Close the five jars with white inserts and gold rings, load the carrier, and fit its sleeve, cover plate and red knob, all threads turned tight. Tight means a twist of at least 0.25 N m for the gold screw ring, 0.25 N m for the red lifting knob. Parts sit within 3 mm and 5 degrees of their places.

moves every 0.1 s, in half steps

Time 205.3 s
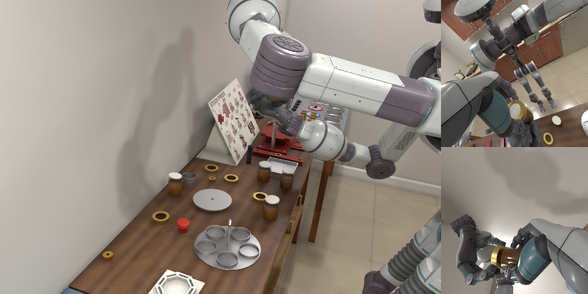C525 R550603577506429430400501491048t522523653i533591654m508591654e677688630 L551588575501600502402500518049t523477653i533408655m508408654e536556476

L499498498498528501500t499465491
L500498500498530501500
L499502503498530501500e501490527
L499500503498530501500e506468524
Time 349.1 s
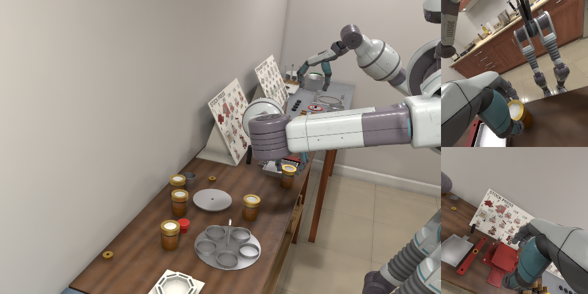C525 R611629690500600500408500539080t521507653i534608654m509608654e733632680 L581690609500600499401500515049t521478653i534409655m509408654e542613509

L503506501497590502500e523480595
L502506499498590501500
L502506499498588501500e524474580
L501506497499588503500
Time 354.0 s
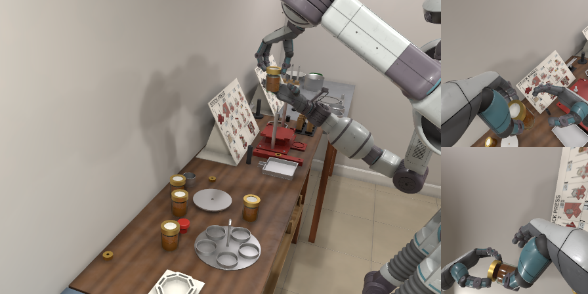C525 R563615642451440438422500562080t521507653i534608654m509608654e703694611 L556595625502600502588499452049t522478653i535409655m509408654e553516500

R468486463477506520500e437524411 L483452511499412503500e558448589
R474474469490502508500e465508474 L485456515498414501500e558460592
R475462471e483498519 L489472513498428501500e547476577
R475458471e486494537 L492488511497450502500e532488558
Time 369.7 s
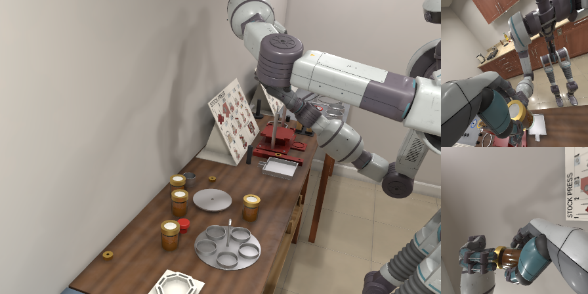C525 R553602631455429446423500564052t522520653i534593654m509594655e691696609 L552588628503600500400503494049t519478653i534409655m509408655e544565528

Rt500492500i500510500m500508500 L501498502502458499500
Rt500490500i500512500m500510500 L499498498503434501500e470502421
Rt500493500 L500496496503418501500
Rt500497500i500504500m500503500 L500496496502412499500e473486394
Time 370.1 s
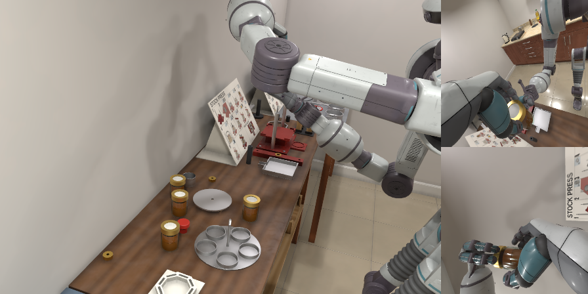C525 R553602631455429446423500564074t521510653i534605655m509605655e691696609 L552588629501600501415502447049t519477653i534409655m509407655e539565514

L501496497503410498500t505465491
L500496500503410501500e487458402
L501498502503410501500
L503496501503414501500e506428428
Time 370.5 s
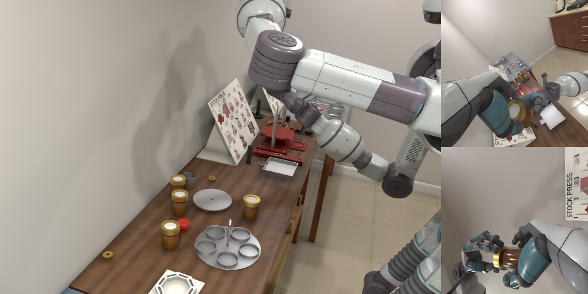C525 R553602631455429446423500564074t521510653i534605655m509605655e691696609 L552588629500600502464502407049t520478653i534409655m509408655e536557496

L503494501504422503500
L502494499504446503500
L502500499503474501500
hold
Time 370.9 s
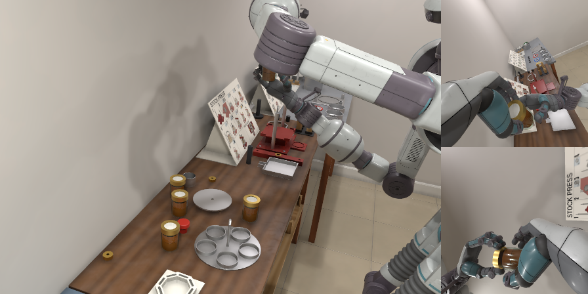C525 R553602631455429446423500564074t521510653i534605655m509605655e691696608 L553588629498600503495503400049t520478653i534409655m509408655e539546489

L497498502
hold
hold
R503498498
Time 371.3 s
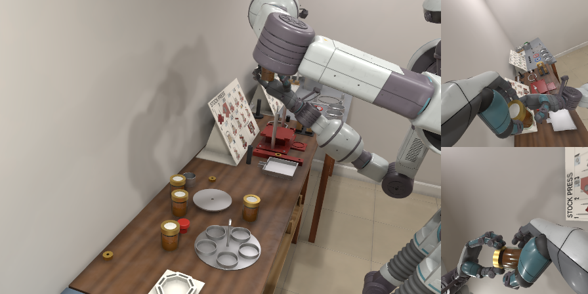C525 R553602631455429446423500564074t521510653i534605655m509605655e691696609 L552588629498600503495503400049t520478653i534409655m509408655e539546488

R503498496 L503498498t505465491
L503498498
hold
hold
hold
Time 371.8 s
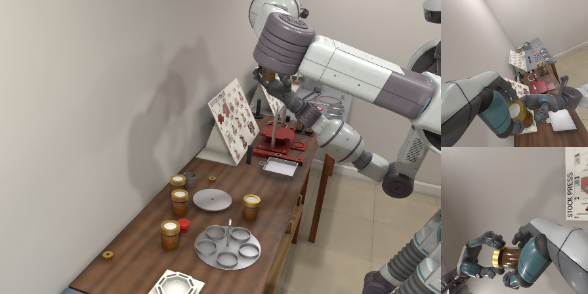C525 R553602630455429446423500564074t521510653i534605655m509605655e691696609 L553588629498600503495503400049t521478653i534409655m509408655e539546488

Rt500503500i500498500m500498500
R502500499t500506500i500494500m500494500
R503502501t500509500i500491500m500491500
R503504501t500511500i500489500m500489500
Rt500511500i500489500m500489500
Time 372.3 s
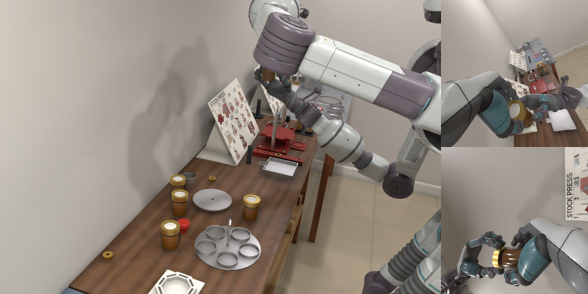C525 R554602630455429446423500564057t522519653i534597655m509596655e692696608 L553588629498600503495503400049t521478653i534409655m509408655e539546488

Rt500510500i500490500m500494500 L500498500500502500500
Rt500498500i500499500m500499500 L500498500500510500500
Rt501511498i499495499m500494498 L502498499500520500500e495518503
Rt502524495i498489498m499487496 L502500499502528499500
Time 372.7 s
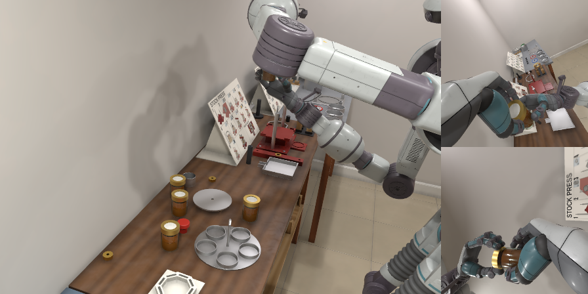C525 R554603630454429446424500564051t521521654i534591655m509593655e692696608 L553588628498600503488503401049t522478653i534409655m509408655e538547489

Rt503535490i498484496m499483494 L503498501502532499500
R500500500t504534491 L503498501500532500500
R500500500500498500500t505536490i498483496m499480494 L503498501500530500500e497522520
L504498500500524500500t498464490
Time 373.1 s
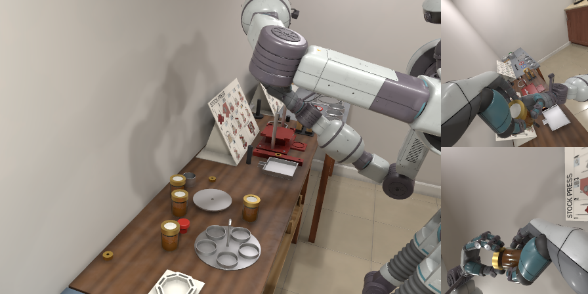C525 R554602631454429446424500565047t518523653i534589654m509592654e692696607 L553588629499600504467503406049t527478653i533409655m509410654e537554492

Rt508537490 L504496500500518500500
R500502500500500500500 L502500499500494500500t494463490m500513496
R500500500 L500498500
Lt493464490
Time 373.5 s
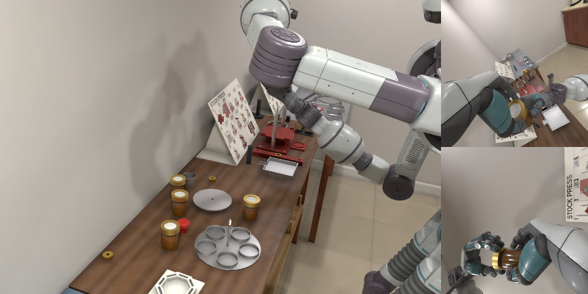C525 R554602631454429447425499566047t519522653i533589654m509592654e691696606 L553588629499600504468503405048t527478653i533409655m508410654e537554492

hold
hold
Rt509537490m499482495 L500500500500510500500t494464490
L500498500500518500500
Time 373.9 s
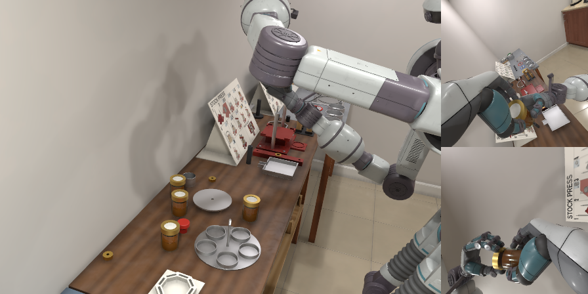C525 R554602631454429447425500566047t519522653i533589654m509592654e691696606 L553588629499600504466503406048t526478653i533409655m508410654e537554492

L500500500500516500500t493464490
hold
Lt491465490i499518496
Rt510538490i498485497
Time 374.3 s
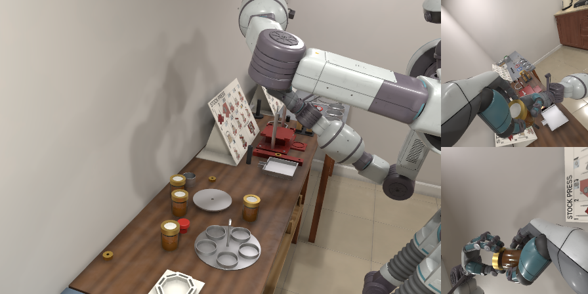C525 R554602631454429447425500566047t518522653i534588654m509592654e691696606 L553588629499600504461503408048t526478653i533408655m508410654e536556493

Rt508529494i499489498m499486497 L502498499500502500500
Rt503510499i499496499m500495499 L502498499500496500500
Rt500499500i500501500m499500500 L502498499500492500500
R502500499m500501500 L500498500500494500500
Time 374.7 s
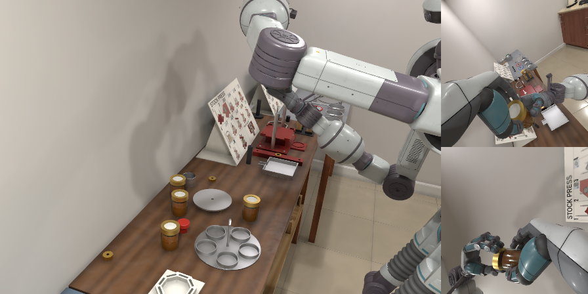C525 R554602631454429447425500566049t520521653i534588654m509593654e691696606 L553588628499600503466503406049t518478653i534409655m508408655e537555492

Rt499499500i500502500 L501498502
Rt499499500m500501500
R501504502t500497500i500503500m500502500 Lt505466491i498516496m500518494
R510516510t501494500i500507501m500506500 Lt507466492
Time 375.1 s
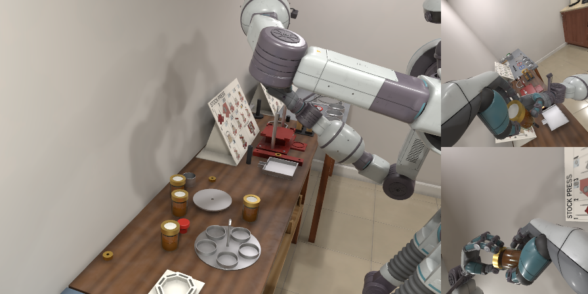C525 R554603631454429446424500565053t519520653i534592654m509595654e692696606 L553588628499600503466503406048t513477652i535410654m509407655e537554492

R519530522t502493500i499512501m500511500
R529542532t502492500i500513500m500511500 Lt508466492
R532548537t501492500i500511500m500510500 L500500496
R531546535t501494500i500506500m500505500 L494510473500502500500t508465491e496506472
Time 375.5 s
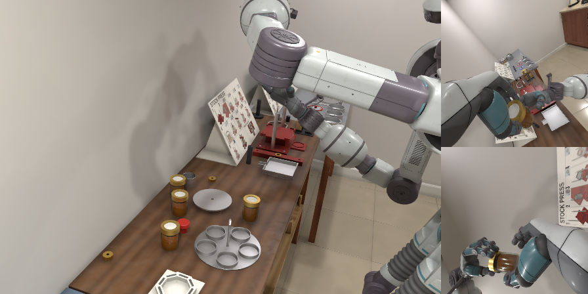C525 R559611637454429446424500565075t521511654i534606655m509607655e695697600 L553588628499600504466503406048t516477653i535410654m509407655e537555492

R528536526m500501500 L486522446500506500500e493514447
R539520508t501499500 L475536413500508500500e490532421
R558506493 L470544393499510498500e492544404
R585500485 L469548382499512498500t507465491m499517495e497548396
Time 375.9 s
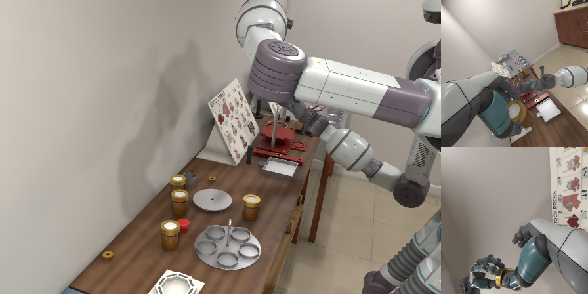C525 R566616640454429446424500565080t521507653i534608655m509608655e701698595 L550594616499600504462503408048t517478653i535410654m509408654e535561477

R602496482 L472546383497512499500e503544398
R594500484 L473548385497512499500e508544399
R569502489 L473550385497514499500e514544401
R536498494 L468548385497514499500e520538400
